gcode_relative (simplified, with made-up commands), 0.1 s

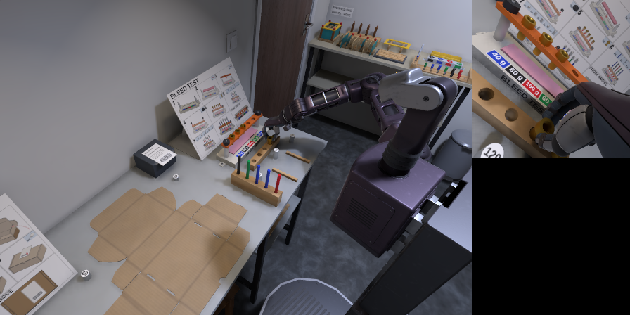R 562 -173 65, 0 0 -100, 96 28 0, 17, tips 13 24 104, 20 54 105, 5 54 105, -8 34 49, -18 34 44. Base. Camera -58 574 843, 54 -49 -69, -65 -76 3

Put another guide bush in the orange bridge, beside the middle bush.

G91 G1 X2.9 Y1.7 Z17.9 A0.0 B0.0 C-0.2 S2.3
